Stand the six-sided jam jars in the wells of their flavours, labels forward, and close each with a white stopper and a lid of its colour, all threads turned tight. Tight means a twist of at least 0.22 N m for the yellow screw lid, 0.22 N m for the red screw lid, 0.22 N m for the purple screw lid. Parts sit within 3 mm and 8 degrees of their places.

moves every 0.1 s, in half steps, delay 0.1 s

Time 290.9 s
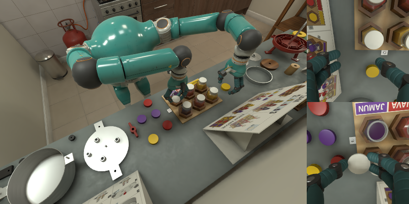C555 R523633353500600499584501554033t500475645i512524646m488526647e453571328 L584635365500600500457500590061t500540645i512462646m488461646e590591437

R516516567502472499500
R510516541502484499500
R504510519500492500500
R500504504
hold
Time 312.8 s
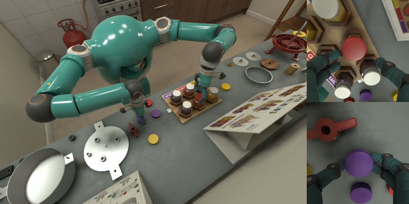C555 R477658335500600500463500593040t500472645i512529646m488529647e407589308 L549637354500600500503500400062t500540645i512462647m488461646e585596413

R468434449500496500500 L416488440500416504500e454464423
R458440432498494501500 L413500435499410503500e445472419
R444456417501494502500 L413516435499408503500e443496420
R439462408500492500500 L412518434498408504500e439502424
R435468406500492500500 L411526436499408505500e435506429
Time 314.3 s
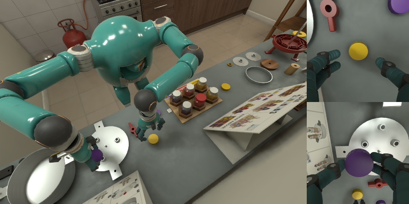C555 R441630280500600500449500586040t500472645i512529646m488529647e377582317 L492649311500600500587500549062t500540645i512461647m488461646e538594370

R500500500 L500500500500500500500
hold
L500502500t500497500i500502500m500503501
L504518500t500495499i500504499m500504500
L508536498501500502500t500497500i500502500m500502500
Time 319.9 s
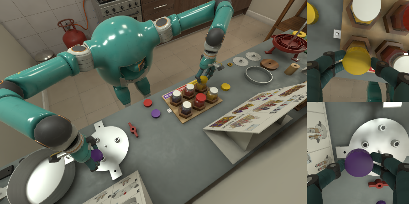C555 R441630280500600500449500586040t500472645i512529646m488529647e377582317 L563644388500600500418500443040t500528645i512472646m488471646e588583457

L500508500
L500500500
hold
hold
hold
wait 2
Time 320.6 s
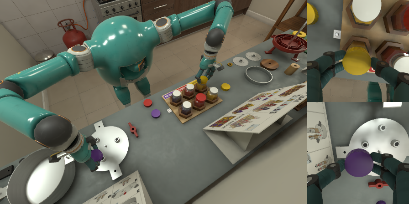C555 R441630280500600500449500586040t500472645i512529646m488529647e377582317 L563644387500600500418500443040t500528645i512472646m488471646e588583457

L500500500500504500500
L500502500500534500500
L500502500499568498500
L501502502501586497500
L500502500501590497500
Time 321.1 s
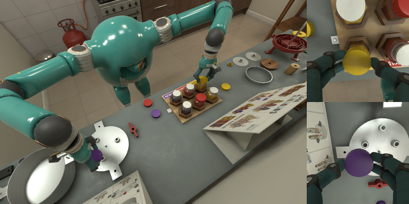C555 R441630280500600500449500586040t500472645i512529646m488529647e377582317 L562645388500600500400500491040t500528645i512472646m488471646e588584457

L500502500501588497500
L500504500502588496500
L502504499502590496500
L502502499501590497500
L503502501501590497500
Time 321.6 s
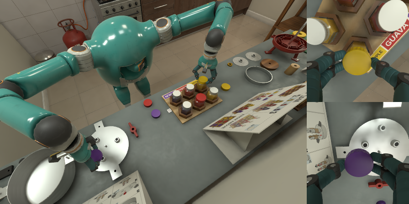C555 R441630280500600500449500586040t500472645i512529646m488529647e377582317 L562645387500600500421500561040t500528645i512472646m488471646e589585457

L502502499501590497500
L502502499501588497500
L502504499501588497500
L502502499501590497500
L501502497501590497500
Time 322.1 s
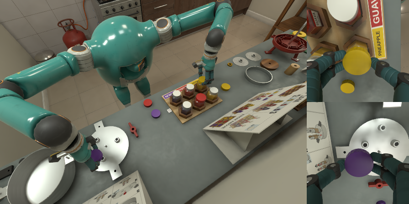C555 R441630281500600500449500586040t500472645i512529646m488529647e377582317 L562645388499600500493499600040t500528645i512472646m488471646e589585457

L501502497501590497500
L499502498500590496500
L498504497500588496500
L498504497501588497500
L499502498502590499500
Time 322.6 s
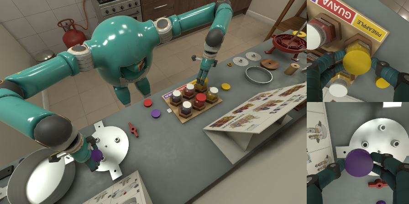C555 R441630281500600500449500586040t500472645i512529646m488529647e377582317 L563645388500600500575500566040t500529645i512472646m488471646e589586457

L499502498501590497500
L499502498501590497500
L497502499501590497500
L497502499502590496500
L497502499502590496500
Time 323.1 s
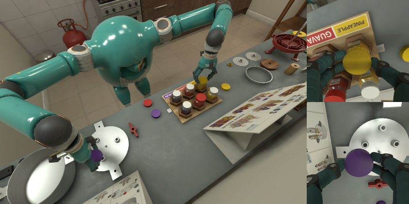C555 R441630280500600500449500586040t500472645i512529646m488529647e377582317 L562645388500600500599500487040t500529645i512472646m488471646e589587457

L499502498501590497500
L499504498501590497500
L498502501501590497500
L498502501501590497500
L500504500502588496500
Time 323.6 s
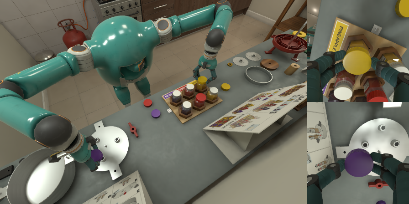C555 R441630280500600500449500586040t500472645i512529646m488529647e377582317 L562645388499600500563501423040t500529645i512472646m488471646e589588457

L500504500501588495500
L500502500500590496500
L500502500501590497500t500478493i500517495m500518495
L500504500499564498500t500490497i500508498m500508498
L499502498499532498500t500501500i500499500m500499500
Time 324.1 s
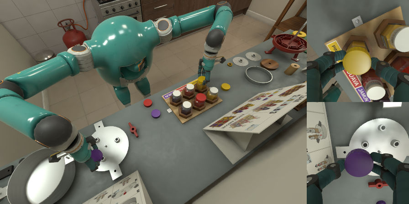C555 R441630280500600500449500586040t500472645i512529646m488529647e377582317 L563645388500600500492500400040t500529645i512472646m488471646e590589457

L499502498500512500500t500502500i500498500m500498500
L499502498500506500500t500503500i500497500m500497500
L500502500498478501500t500503500i500497500m500496500
L498500501498440501500t500506500i500494500m500494500
L498498501499418503500t500506500m500496500
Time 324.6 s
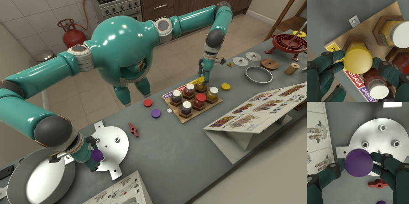C555 R441630280500600500449500586040t500472645i512529646m488529647e377582317 L562645388500600500507500400050t500534645i512468646m488467646e590589457

L500498500499412503500
L502496499499412503500t500501500
L500496500499412503500
L500496500498412504500
L500498500498412504500
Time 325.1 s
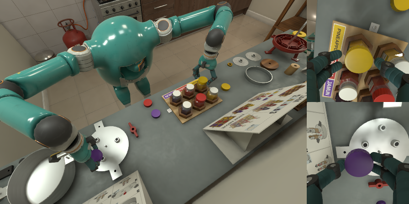C555 R441630280500600500449500586040t500472645i512529646m488529647e377582317 L562645387500600500578500437056t500538645i512464646m488464646e590589457

L500500500499412503500
L500500500499412503500t500499500i500501500m500501500
L500500500499412503500t500495500i500505500m500505500
L500500500499412503500
L500502500499424503500t500495500
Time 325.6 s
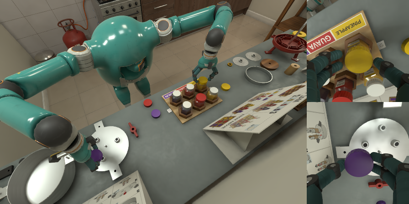C555 R441630280500600500449500586040t500472645i512529646m488529647e377582317 L562644387500600500597500522049t500534645i512468646m488468646e590589456

L500504500499458503500t500499500i500504500m500504500
L500504500500492500500t500501500i500504500m500504500
L500502500500506500500i500504500m500504500
L500500500500516500500i500504500m500504500
L500502500501542497500i500500501m500500501
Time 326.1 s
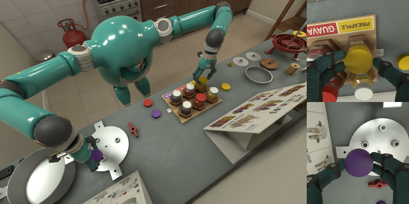C555 R441630280500600500449500586040t500472645i512529646m488529647e377582317 L562645387499600500596500528046t500535645i512472646m488472646e590589457

L500502500501566497500t500493499i500504499m500504499
L500502500501576497500t500483496i500511497m500511497
L500504500501576497500t500475492i500518494m500518494
L500502500501576497500t500476493i500518495m500518495
L500502500501570497500t500476493i500519495m500519495
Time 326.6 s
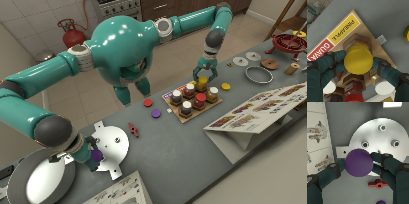C555 R441630280500600500449500586040t500472645i512529646m488529647e377582317 L562646387500600500590500455040t500531645i512473646m488474646e590590456

L500502500501554497500
L498502501502538499500
L500504500502532499500
Rt500523493i500480493 L500504500499532498500
L500502500499530498500
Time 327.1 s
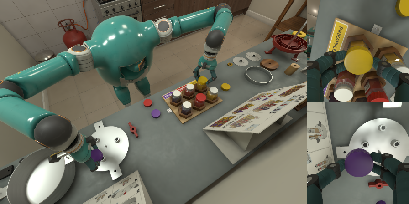C555 R441630280500600500449500586040t500472645i512528646m488529647e377582317 L562646387500600500570500429040t500531645i512474646m488474646e590591456

L500502500502530499500
L500502500502530499500
L500504500499530498500
L500502500499532498500
L500502500499532498500
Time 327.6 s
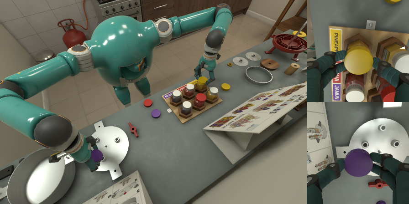C555 R441630280500600500449500586040t500471645i512528645m488528647e377582317 L562646388500600501547501411040t500531645i512474646m488474646e590591456

L500504500499530498500
L500504500499530498500
L500502500500532500500
L500500500500498500500
hold
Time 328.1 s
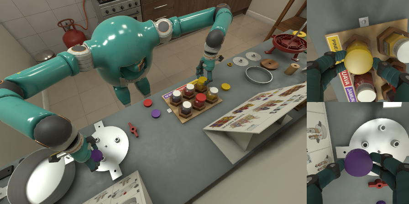C555 R441630280500600500449500586040t500471645i512528645m488528647e377582317 L562646388500600501532501405040t500531645i512474646m488474646e590592456

hold
hold
hold
R512500509500498500500 Lt500479494i500515496m500515496
R527500519500494500500 L500498500t500491498i500507499m500506499
R550502533500488500500t500525492 Lt500501500i500499500m500499500
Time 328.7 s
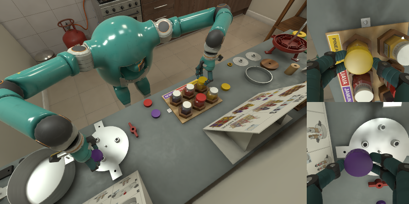C555 R444630282500600500447500585040t500471645i512528645m488528647e379582316 L562646388500600501532501405041t500532645i512473646m488474646e590592456

R570502544500482500500 Lt500502500i500498500m500498500
R585502554499480498500 Lt500503500i500497500m500497500
R592502562501478497500e564494483 L500496500t500503500i500496500m500496500
R597502566502476499500e572492485 L502488499500498500500t500508500i500490500m500489500
R597502566500476500500e581492487 L505480501498494501500t500507500
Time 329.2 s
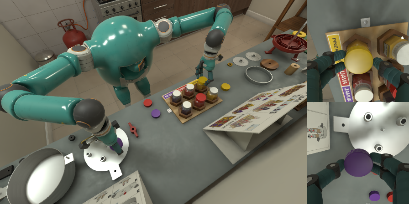C555 R467630297500600500432500573040t500471645i512528645m488528647e394581312 L563644388500600500532500405051t500537645i512468646m488468646e590591456

R597504566500478500500e587496490 L515470503498480501500t500503500m500493500
R596504564502478499500e592500494 L527462503498464501500
R598504563502478499500e593500501 L541464503498446501500
R596502564502476499500e595500507 L554470505499432503500
R597502566499476498500e597498515 L561486506499422503500
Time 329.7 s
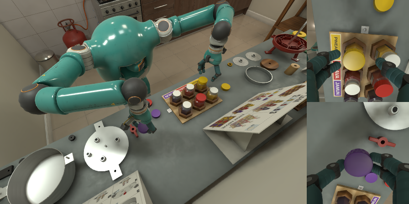C555 R491631313500600500419500558040t500471645i512528645m488528647e420580311 L570636388500600499561499421061t500540645i512462646m488462646e589587460

R597502566499478498500e597498522 L565500504499416503500
R597502566500478500500e599500530 L565514504499416503500
R596504564502476499500e598504535 L568524504499416503500
R596506564501476497500e597508542 L568534504498416501500
R595506562499478498500e592510550 L565540504498416501500
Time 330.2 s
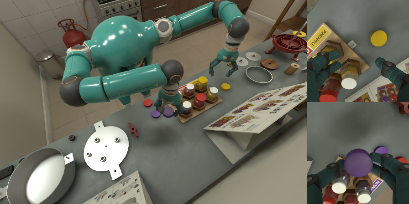C555 R517632331500600500408499539040t500471645i512528645m488528647e447581320 L588639389499600500599501488061t500540645i512462646m488462646e588587464

R584512555500480500500e582510552 L558540503498424501500
R570514547499484498500e565506547 L550536503498436501500
R546518531499488498500 L536528502500452500500
R527514519 L524516502500470500500
R511508507502498499500 L512506500500486500500
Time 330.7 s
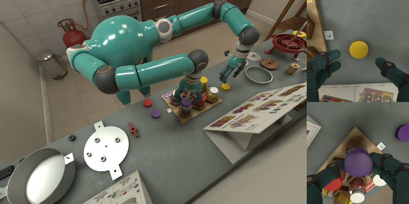C555 R536635343500600500403500524040t500471645i512528645m488528647e463583331 L601648390500600500589500546061t500540645i512462646m488462646e588589463

Ri500482495
hold
hold
R499502498 L500500500
R498506497
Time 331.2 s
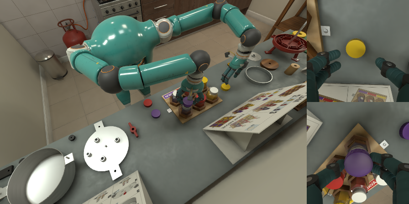C555 R537636344500600500403500524040t500471645i512528646m488528647e463584331 L602649390500600500587500549061t500540645i512462646m488462646e588589463

R500510496
R501510497
R500510500
R498510501
R500510500
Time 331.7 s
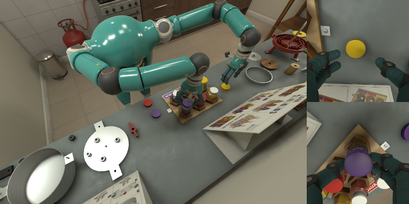C555 R536638343500600500403500524040t500471645i512528646m488528647e463585330 L602649390500600500587500549061t500540645i512462646m488462646e588589463

R500510500
R500510500
R500512500
R500514500
R501516502
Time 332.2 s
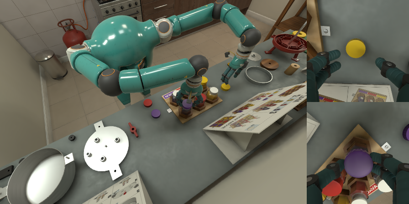C555 R536640343500600501403500524040t500471645i512528646m488528646e463587330 L601649390500600500587500549061t500540645i512462646m488462646e588589463

R500498500
hold
hold
hold
hold
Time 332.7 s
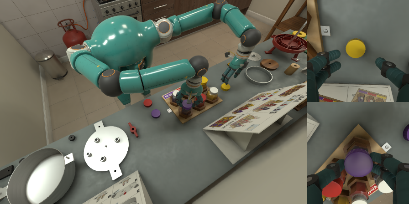C555 R536641343500600500403500524040t500471645i512528646m488529646e463587330 L602649390500600500587500549061t500540645i512462646m488462646e588589463

hold
R501500502
R501502502
R500502500
R500502500
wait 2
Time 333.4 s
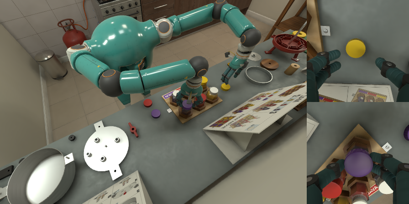C555 R537641343500600500403500524040t500471645i512528646m488529646e463587330 L602649390500600500587500549061t500540645i512462646m488462646e588589463

hold
R499500498500520500500
R499502498498556501500
R499504498498580501500
R497504499500588500500
R497506499500590500500
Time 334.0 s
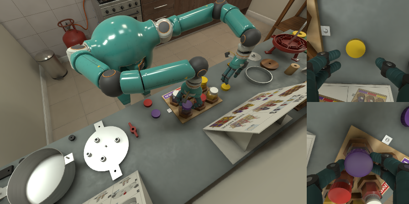C555 R537642343500600500422500563040t500471645i512528646m488529646e463587330 L602649390500600500587500549061t500540645i512462646m488462646e588589463

R499504498500590500500
R499504498499590503500
R498504497499590503500
R498504497500588500500
R496502498500588500500
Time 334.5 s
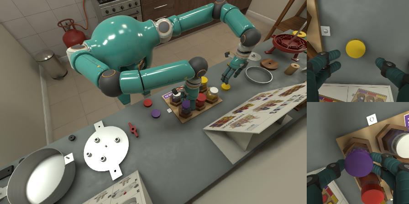C555 R536642343500600500495500600040t500472645i512528646m488529646e463587330 L602649390500600500587500549061t500540645i512462646m488462646e588589463

R496502498498590501500
R497504499498590501500
R497504499500590500500
R496504498500590500500
R497504499499590503500
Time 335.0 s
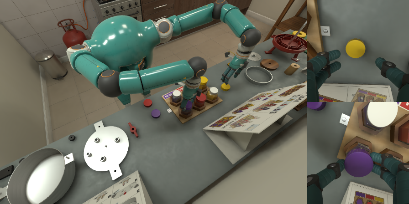C555 R536642343501600500571499570040t500472645i512528646m488529646e462587329 L602649390500600500587500549061t500540645i512462646m488462646e588589463

R497504499499590503500
R497504499498590501500
R497504499500590500500
R497504499500590500500
R497504499499590503500
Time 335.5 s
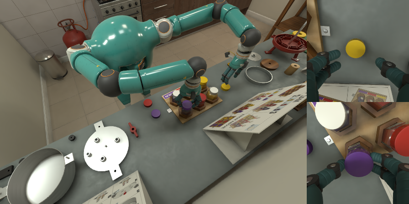C555 R536642344501600500600499493040t500472645i512528646m488529646e462586329 L602649390500600500587500549061t500540645i512462646m488462646e588589463

R497504499499588503500
R497504499501588502500
R498506501500590500500
R498506501499590503500
R498504501499590503500
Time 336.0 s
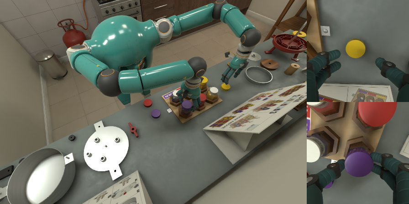C555 R536642344501600500562499421040t500472645i512528646m488529646e463586330 L602649390500600500587500549061t500540645i512462646m488462646e588589463

R499504498501590502500
R499504498500590500500
R498504501498590501500
R500504500499590503500
R499504498501588502500
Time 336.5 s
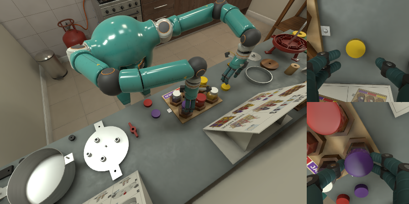C555 R536643344500600500474500403040t500472645i512528646m488529646e463585331 L602649390500600500587500549061t500540645i512462646m488462646e588589463

R499504498500588500500
R499504498498590501500
R499504498500578500500t500515496i500488497m500488497
R498504501500546500500t500503500i500498500m500498500
R498504501501518502500t500499500i500501500m500501500
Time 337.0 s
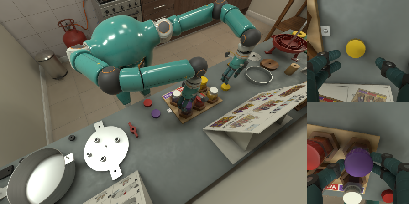C555 R537643344501600500419501441040t500471646i512528646m488529646e463584330 L602649390500600500587500549061t500540645i512462646m488462646e588589463

R498504501501506502500t500498500i500503500m500503500
R498504501500492500500t500497500i500504500m500504500
R498502501500456500500t500494500i500506500m500506500
R500500500500424500500t500493499i500506500
R500498500500412500500i500504500
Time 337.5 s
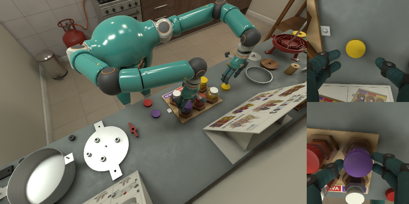C555 R536643344500600500430500428051t500465646i512533646m488534647e463586330 L602649390500600500587500549061t500540645i512462646m488462646e588589463

R498492501500412500500t500498500
R498490501500412500500
R498492501500412500500
R498496501500412500500t500501500
R499498498502412499500
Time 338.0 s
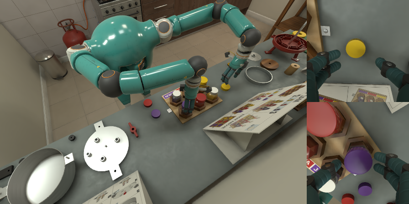C555 R536641344500600500507500400057t500462646i512536646m488536647e463588330 L602649390500600500587500549061t500540645i512462646m488462646e588589463

R499500498502412499500
R499500498500412500500t500505500i500495501m500495500
R500500500500412500500
R499500498500414500500t500505500m500495500
R499502498500444500500t500505500i500495500m500495500
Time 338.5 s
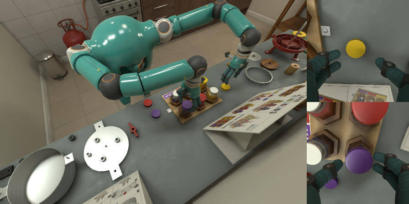C555 R536641344500600500583500444048t500467646i512532647m488532647e463591329 L602649390500600500587500549061t500540645i512462646m488462646e588589463

R498504501500482500500t500505500i500499500m500495500
R498504501500502500500t500505500m500495500
R498504501500510500500t500502499i500497499m500498499
R501502502500532500500t500511497i500489498m500490498
R501502502500558500500t500520493i500481495m500483495
